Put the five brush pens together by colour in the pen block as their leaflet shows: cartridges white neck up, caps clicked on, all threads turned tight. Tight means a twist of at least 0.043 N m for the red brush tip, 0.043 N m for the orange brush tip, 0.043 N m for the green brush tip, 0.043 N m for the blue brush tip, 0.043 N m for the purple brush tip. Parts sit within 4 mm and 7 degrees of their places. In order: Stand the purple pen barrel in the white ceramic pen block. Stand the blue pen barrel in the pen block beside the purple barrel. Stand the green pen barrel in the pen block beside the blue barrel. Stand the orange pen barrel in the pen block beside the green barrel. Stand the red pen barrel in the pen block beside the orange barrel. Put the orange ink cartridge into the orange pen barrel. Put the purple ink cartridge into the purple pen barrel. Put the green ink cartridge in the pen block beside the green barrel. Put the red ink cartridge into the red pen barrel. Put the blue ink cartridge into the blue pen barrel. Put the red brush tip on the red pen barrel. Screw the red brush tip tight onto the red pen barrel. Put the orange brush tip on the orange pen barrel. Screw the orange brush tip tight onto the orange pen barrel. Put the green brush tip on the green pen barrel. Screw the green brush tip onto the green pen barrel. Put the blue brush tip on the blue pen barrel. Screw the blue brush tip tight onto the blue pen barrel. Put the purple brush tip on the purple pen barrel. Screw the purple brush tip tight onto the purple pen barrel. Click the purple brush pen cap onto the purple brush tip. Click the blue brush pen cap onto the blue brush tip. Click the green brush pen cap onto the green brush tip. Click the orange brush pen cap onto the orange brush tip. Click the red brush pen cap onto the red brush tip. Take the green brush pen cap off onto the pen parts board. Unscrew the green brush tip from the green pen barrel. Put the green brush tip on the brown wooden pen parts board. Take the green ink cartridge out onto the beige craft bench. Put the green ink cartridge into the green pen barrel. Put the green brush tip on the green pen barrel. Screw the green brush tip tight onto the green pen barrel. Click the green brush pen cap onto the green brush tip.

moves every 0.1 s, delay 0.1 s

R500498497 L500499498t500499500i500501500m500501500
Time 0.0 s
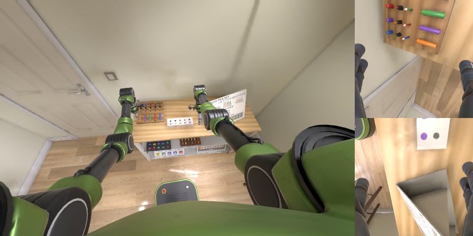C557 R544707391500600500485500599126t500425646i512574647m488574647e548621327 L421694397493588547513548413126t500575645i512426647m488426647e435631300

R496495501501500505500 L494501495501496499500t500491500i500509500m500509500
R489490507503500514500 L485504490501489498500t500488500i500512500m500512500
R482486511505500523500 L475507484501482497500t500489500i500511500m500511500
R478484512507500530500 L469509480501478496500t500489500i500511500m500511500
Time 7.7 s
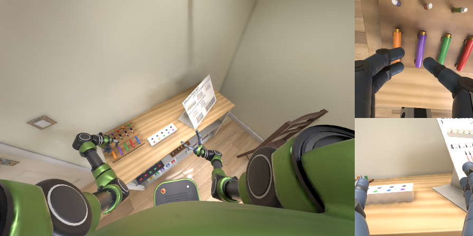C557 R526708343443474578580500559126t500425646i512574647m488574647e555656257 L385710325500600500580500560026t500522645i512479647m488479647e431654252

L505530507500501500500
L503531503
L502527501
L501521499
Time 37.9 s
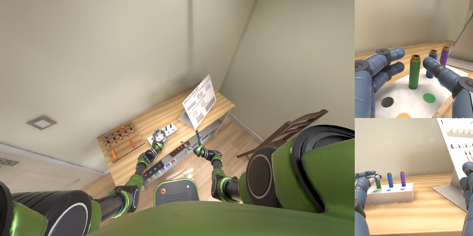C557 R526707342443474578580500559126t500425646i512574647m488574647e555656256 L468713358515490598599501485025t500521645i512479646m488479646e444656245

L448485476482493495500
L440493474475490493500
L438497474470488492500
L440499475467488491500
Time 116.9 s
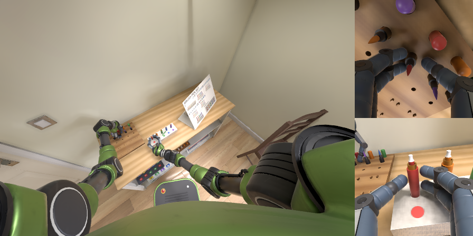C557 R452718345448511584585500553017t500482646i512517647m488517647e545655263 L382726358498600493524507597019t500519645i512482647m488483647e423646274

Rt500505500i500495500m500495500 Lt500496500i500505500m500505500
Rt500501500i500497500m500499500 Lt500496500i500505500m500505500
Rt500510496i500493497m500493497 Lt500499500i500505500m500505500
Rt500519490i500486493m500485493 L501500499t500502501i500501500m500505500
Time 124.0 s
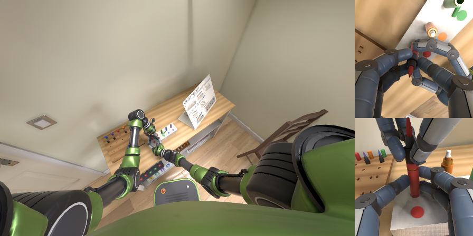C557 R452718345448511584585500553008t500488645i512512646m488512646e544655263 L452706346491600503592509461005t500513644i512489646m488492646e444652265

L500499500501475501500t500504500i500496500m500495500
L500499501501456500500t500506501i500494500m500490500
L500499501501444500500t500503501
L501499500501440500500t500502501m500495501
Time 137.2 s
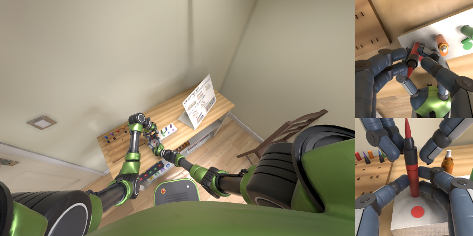C557 R452718345448511584585500553008t500487645i512512646m488512646e544655263 L452706347487599496596514525020t500518645i512482646m488482646e444654258

L500500500502438500500t500495500i500504500m500505500
L500499501502441500500m500505500
L501499501502457500500t500496500i500504500m500505500
L501499502501475500500t500496500i500504500m500505500
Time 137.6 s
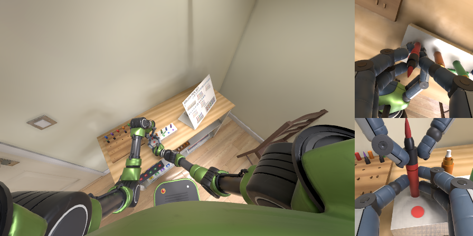C557 R452718345448511584585500553008t500487645i512512646m488512646e544655263 L451707347491599490558514580014t500515645i512484646m488485647e445655252

Li500504500m500503500
L501500499500497501500t500498499i500501500m500502499
Lt500494497i500504498m500505497
Lt500490495i500507497m500509496
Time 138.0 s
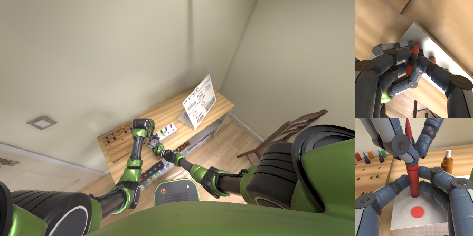C557 R452718346448511584585500553008t500487645i512512646m488512646e544655263 L452706348495599488531513594007t500512645i512487647m488488647e445655251

Lt500490495i500508496
Lt500490496i500508497m500509497
L500499500500503500500i500508497
L501499499500509500500
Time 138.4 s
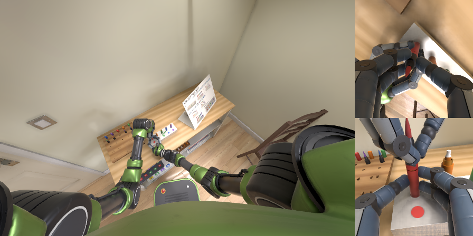C557 R452718345448511584585500553008t500487645i512512646m488512646e544655263 L452707348494599489531513594004t500510644i512488646m488489646e446655251

L501499499500526500500
L502499498499545500500
L502499498499557499500
L502499498499561499500t500492496m500507497
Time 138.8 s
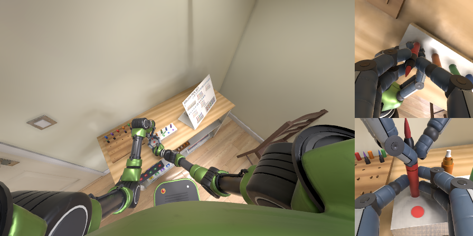C557 R452718345448511584585500553008t500487645i512511646m488512646e544655263 L452707347491599490556514582004t500510644i512488646m488490646e445655252

L502499498499562499500t500491496m500508497
L502499497499563499500
L501499497499563499500
L500499497499559499500t500493497i500506498m500506498
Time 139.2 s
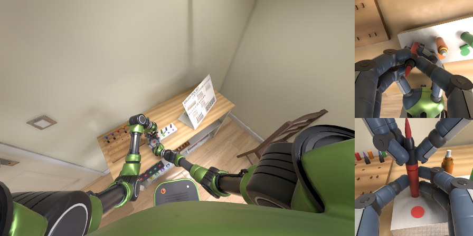C557 R452718345448511584585500553008t500487645i512512646m488512646e544655263 L452707347486599498597514518004t500510644i512488646m488490646e445654258

L500499498499543499500t500498499i500502499m500502499
L500499499499524500500t500501500i500499500m500499500
L500499499499507500500t500502500i500498500m500498500
L499499500499495500500t500503500i500497500m500497500
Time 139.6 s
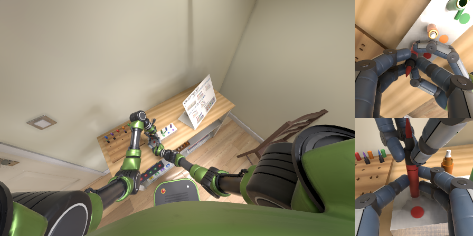C557 R452718345448511584585500553008t500487645i512512646m488512646e544655263 L452707346488599505592513462006t500511644i512487646m488489646e444653264

L499499501500474500500t500504500i500496500m500496500
L499499501501455501500t500506500i500495500m500493500
L500499500501443501500t500505501i500497501
L501499500501439500500m500497500
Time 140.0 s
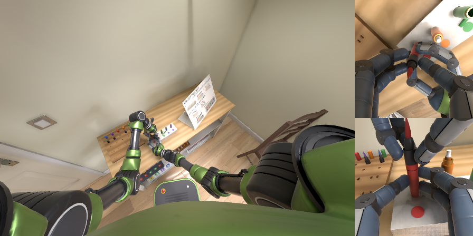C557 R452718345448511584585500553008t500487645i512512646m488512646e544655263 L452707347487599501598513487015t500516644i512483646m488484646e444653262

L501499500502438500500t500502501
L500500500502438500500t500497500i500504500m500504500
L500500500502438500500t500495500i500505500
L500499501502441500500i500505500m500504500
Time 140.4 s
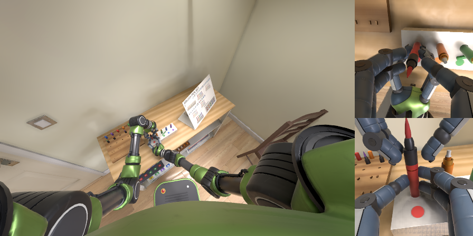C557 R452718345448511584585500553008t500487645i512512646m488512646e544655263 L452707347489599492579514560019t500518645i512482647m488482646e445655255

L501499501502457500500t500496500i500505500m500504500
L501499501501476501500t500496500i500504500m500504500
L501500500500493501500t500499500i500501500m500502500
L501500499500505500500t500498499i500503498m500502499
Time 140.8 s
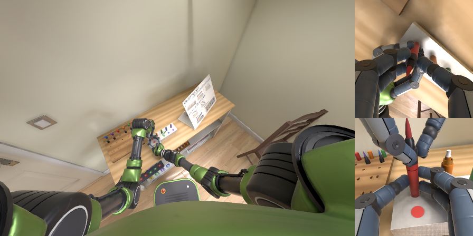C557 R452718346448511584585500553008t500487645i512512646m488512646e544655264 L452706348495599489534512593008t500513645i512487647m488487647e445655251

L501500498500525500500t500495497i500506497m500504498
L502500498499545500500t500493497i500507497m500505498
L502499498499558500500t500493497
L502499498499562499500t500493497i500507498m500505498
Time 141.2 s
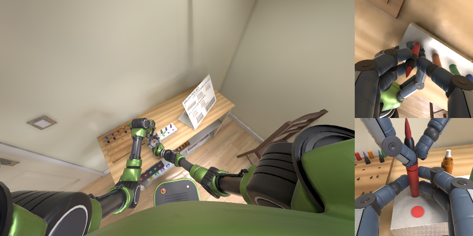C557 R452718345448511584585500553008t500487645i512512646m488512646e544655263 L452707347491599490556514582005t500511644i512489646m488488646e445655252

L502499498499562499500t500492497i500508497m500506498
L502499498499562499500t500491496i500509497
L501499497499562499500m500507498
L500499497499559499500t500493497i500507497m500505498
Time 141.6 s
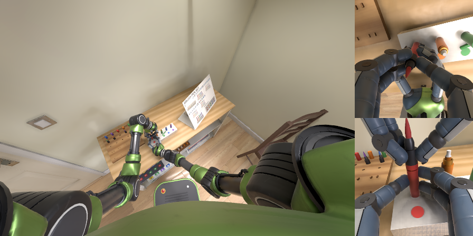C557 R452718345448511584585500553008t500487645i512512646m488512646e544655263 L452707347486599498597514518004t500510644i512489646m488489646e445654258

L500498498499543499500t500498499i500502499m500502499
L501498499499525499500t500501500i500499500m500499500
L500499499499507500500t500502500i500498500m500498500
L499498500500495500500t500503500i500497500m500497500
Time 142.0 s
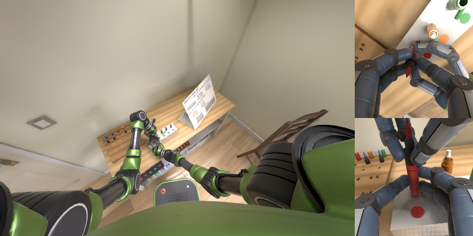C557 R452718345448511584585500553008t500487645i512512646m488512646e544655263 L452707346488599505592513462006t500511644i512488646m488488646e444653264

L499499501500474501500t500504500i500496500m500496500
L499499501501455501500t500505501i500494500m500494500
L500500501501442500500t500505501i500496500m500496501
L501499500501438500500
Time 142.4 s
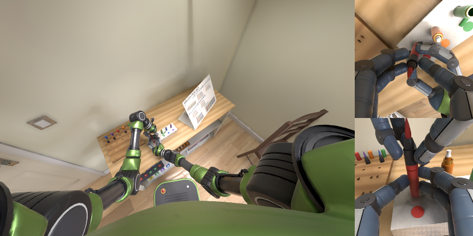C557 R452718345448511584585500553008t500487645i512512646m488512646e544655263 L452707347487599502597513478013t500515644i512485646m488485646e444653262

L501499500502438500500i500499500
L500499500502438500500t500497500i500504500m500504500
L500499500502438500500t500496500m500505500
L500499501502441501500t500496500i500505500m500505500
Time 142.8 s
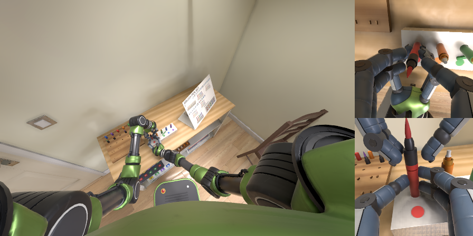C557 R452718345448511584585500553008t500487645i512512646m488512646e544655263 L452707347489599492579514560019t500518645i512482646m488482647e445655255

L501500501502457501500t500496500i500505500m500505500
L501499501502476500500t500496500i500505500m500504500
L501500500501493500500t500497499i500502499m500503499
L501500499500506500500t500494497i500505497m500506497
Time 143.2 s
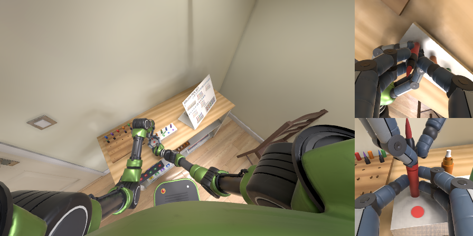C557 R452718346448511584585500553008t500487645i512512646m488512646e544655264 L452707348494599489533512593008t500513645i512488647m488487647e445655251

L501500499499526500500t500490495i500508496m500509496
L502500498499545500500i500508497
L502499498499557500500t500493497i500507498m500507498
L502499498499561499500t500494498i500506498m500505498
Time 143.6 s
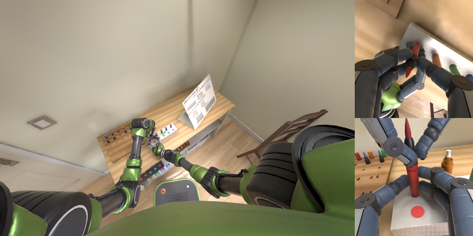C557 R452718346448511584585500553008t500487645i512512646m488512646e544655263 L452707347491599490556514582004t500511644i512489646m488490646e445655253

L502499498499562499500t500493498m500506498
L502499497499563499500t500492497i500507497m500508497
L501499497499563499500t500491496i500508497
L500499497499559499500t500493497i500506498m500506498
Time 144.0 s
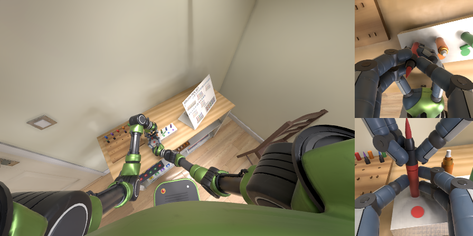C557 R452718345448511584585500553008t500487645i512512646m488512646e544655263 L452707347486599498597514518004t500511644i512489646m488490646e445654258

L500499498499543499500t500498499i500502499m500502499
L501498499499524500500t500501500i500499500m500499500
L500498499499507500500t500502500i500498500m500498500
L499498500500495500500t500503500i500497500m500497500
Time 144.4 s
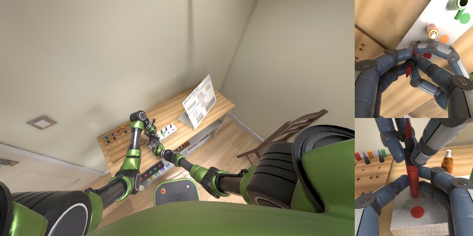C557 R452718345448511584585500553008t500487645i512512646m488512646e544655263 L452707346488599505592513462006t500511644i512488646m488489646e444653264

L499499501500474500500t500504500i500496500m500496500
L499499501501455501500t500506501i500495500m500494500
L500500500501443501500
L501500500501439500500
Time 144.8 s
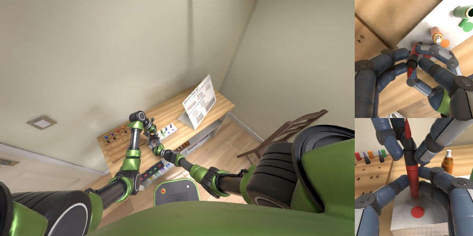C557 R452718345448511584585500553008t500487645i512512646m488512646e544655263 L452707347487599501598513487015t500516644i512484646m488484646e444653262

L501499500502438500500
L500499500502438500500t500497500i500503500m500504500
L500499500502438500500t500496500i500504500
L500499501502441500500t500496500m500505500
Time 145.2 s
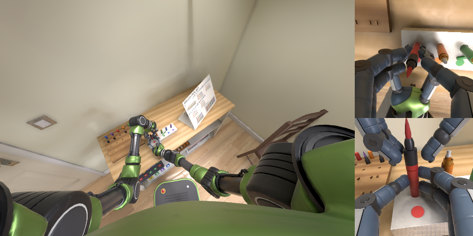C557 R452718345448511584585500553008t500487645i512512646m488512646e544655263 L452707347489599492579514560019t500518645i512482646m488482646e445655255

L501500501502457500500t500496500i500504500m500505500
L501499501502475500500t500496500i500504500m500505500
Li500504500
L501500500500497501500t500498499i500501499m500502499
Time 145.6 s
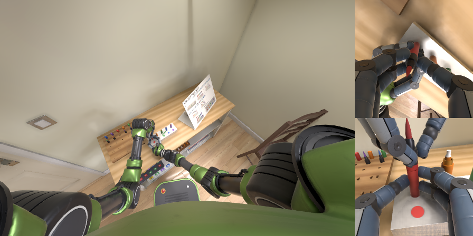C557 R452718346448511584585500553008t500487645i512512646m488512646e544655264 L452707348495599489533512593009t500513645i512487646m488487647e445655251

Lt500494497i500504498m500505497
Lt500490495i500508496m500508496
L500499499
Lt500495498i500506498m500506498
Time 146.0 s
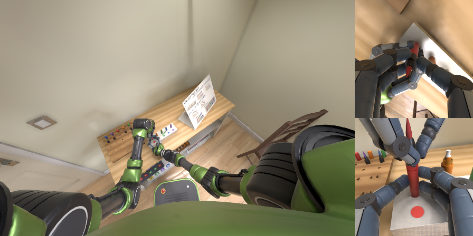C557 R452718346448511584585500553008t500487645i512512646m488512646e544655263 L452707348494599489531513594005t500511644i512488646m488489646e446655251

L500499499500503500500
Rt500523488i500481491 L501499499500509500500
L501499498500526500500
L502499498499544500500
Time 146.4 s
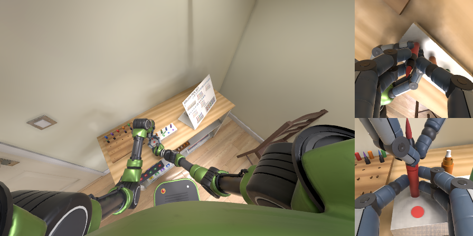C557 R452718345448511584585500553008t500487645i512512646m488512646e544655263 L452707348494599489533513594005t500510644i512488646m488489646e445655251

L502499498499557499500
L502499498499562499500t500494497
L502499498499563499500t500492497i500507498m500506498
L502499497499563499500t500491496i500508497m500507497
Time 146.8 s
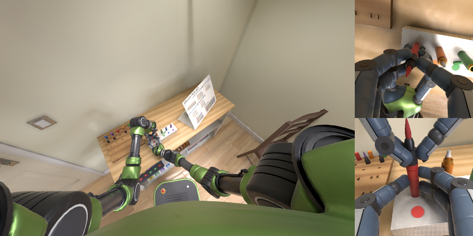C557 R452718345448511584585500553008t500487645i512512646m488512646e544655263 L452707347488599493583514555005t500511644i512488646m488490646e445655255

L501499497499562499500m500508497
L500499497499559499500t500493498i500506498m500506498
L500499498499543500500t500498499i500502499m500502499
L501498499499524500500t500501500i500499500m500499500
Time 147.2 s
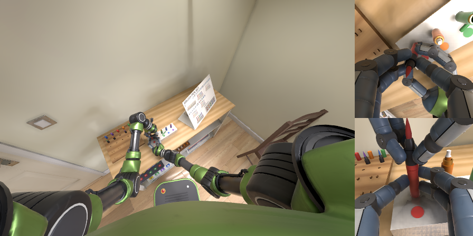C557 R452718345448511584585500553008t500487645i512512646m488512646e544655263 L452707347487599502599514489004t500510644i512489646m488490646e444653262

L500499499499507500500t500502500i500498500m500498500
L499498500499495500500t500503500i500497500m500497500
L499499501500474501500t500504500i500496500m500496500
L499499501500455501500m500496500
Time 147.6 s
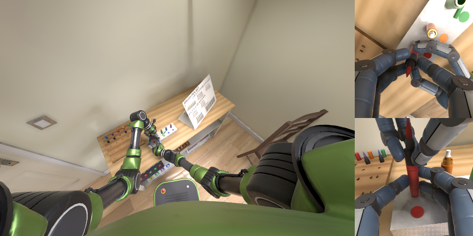C557 R452718345448511584585500553008t500487645i512512646m488512646e544655263 L452707346488599505591513462008t500512644i512487646m488488646e444653264

L500500500501443500500m500497500
L500499499501439500500t500502500m500497500
L500499500502438500500t500503500i500499500
L500499500502438500500t500498501i500503500m500503500
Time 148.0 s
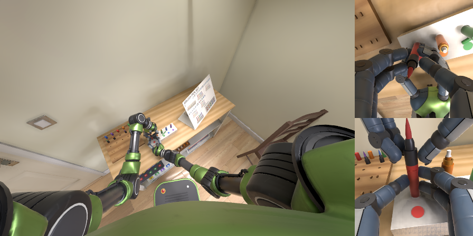C557 R452718345448511584585500553008t500487645i512512646m488512646e544655263 L452707347487599496596514525016t500516644i512483646m488483646e444654258

L500500500502438500500t500498501i500504500
L500499501502441501500t500497501
L501500501502457500500t500496500i500504500m500504500
L501499502502476500500t500496500i500504500m500504500
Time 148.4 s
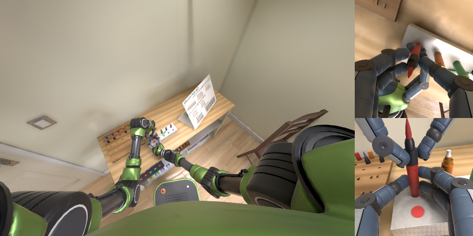C557 R452718345448511584585500553008t500487645i512512646m488512646e544655263 L451707347492599489551514585012t500515645i512486646m488486646e445655252

L501500500501493500500t500499500i500499500m500499500
L501500499500505501500t500497499i500501499m500502499
L502500498499525501500t500494497i500505498m500505498
L502500498499545500500t500492497i500506498m500506498
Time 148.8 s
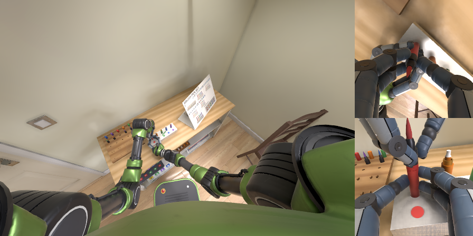C557 R452718346448511584585500553008t500487645i512512646m488512646e544655263 L452707348494599489534512593008t500512645i512487646m488487646e445655251

L502499498499558499500t500494497
L502499498499562499500t500493497i500506498m500506498
L502499497499562499500t500492497i500507498m500507498
L502499497499562499500t500491496i500508497m500507497
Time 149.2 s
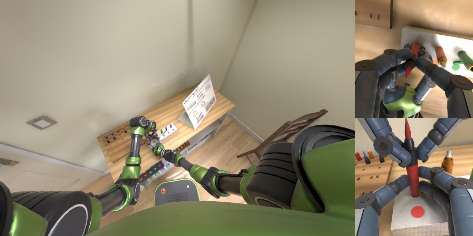C557 R452718345448511584585500553008t500487645i512512646m488512646e544655263 L452707347488599493583514554005t500510644i512489646m488488646e445655255

L501499497499562499500t500490496m500507497
L500499498499559499500t500493497i500506498m500505498
L500499498499544499500t500498499i500502499m500502499
L501498499499525500500t500501500i500499500m500499500
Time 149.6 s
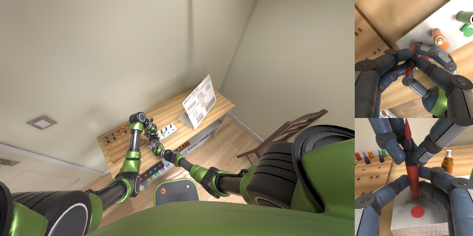C557 R452718345448511584585500553008t500487645i512512646m488512646e544655263 L452707346487599503597514481004t500510644i512489646m488489646e444653262

L500498499499507500500t500502500i500498500m500498500
L499498500500494500500t500503500i500497500m500497500
L499499501500474500500t500504500i500496500m500496500
L500499501501455501500t500506500i500495500m500494500
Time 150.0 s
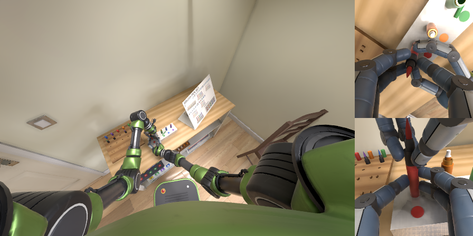C557 R452718345448511584585500553008t500487645i512512646m488512646e544655263 L452707346488599504591513461008t500513645i512487646m488487646e444652264

L500499501501442501500t500505501m500496501
L501500500501438500500
L500499500502438500500i500498501
L500500500502438500500t500497500i500503501m500504500
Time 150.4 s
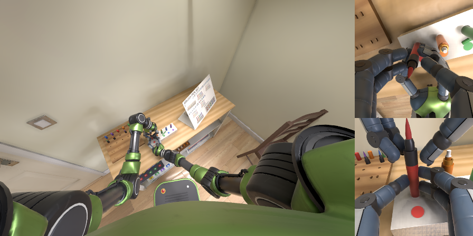C557 R452718345448511584585500553008t500487645i512512646m488512646e544655263 L452707347487599496596514525020t500519645i512482646m488482647e444654258

L500499500502438500500t500495500m500505500
L500499501502441500500t500495500i500505500m500505500
L501499501502457500500t500495500i500506500m500505500
L501499501502476501500t500499499i500502499m500502499
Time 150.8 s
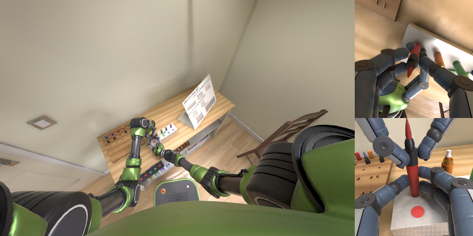C557 R452718345448511584585500553008t500487645i512512646m488512646e544655263 L451707347493599489551514585012t500515645i512485647m488486647e445655252

L501500500501493501500t500495498i500505498m500505498
L501500499500506501500t500491496i500507497m500508497
L502500498499526500500t500490496i500508497m500508497
L502499498499545500500i500508497
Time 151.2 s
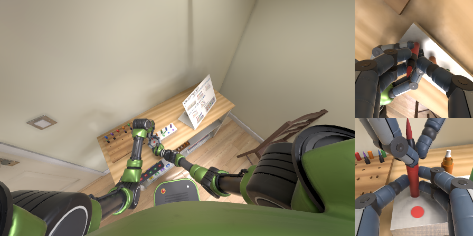C557 R452718346448511584585500553008t500487645i512512646m488512646e544655263 L452707348494599489534513593006t500511644i512489646m488489646e445655251

L502499498499557499500m500507497
L502499498499561499500t500491496i500508497m500508497
L502499498499562499500
L502499498499563499500
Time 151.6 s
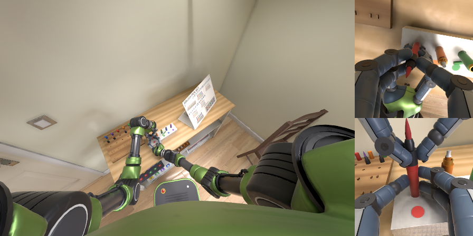C557 R452718345448511584585500553008t500487645i512512646m488512646e544655263 L452707347488599493583514555004t500511644i512490646m488489646e445655255

L501499497499563499500
L500499497499559499500t500493497i500506498m500506498
L500499498499543499500t500498499i500502499m500502499
L500498499499524500500t500501500i500499500m500499500
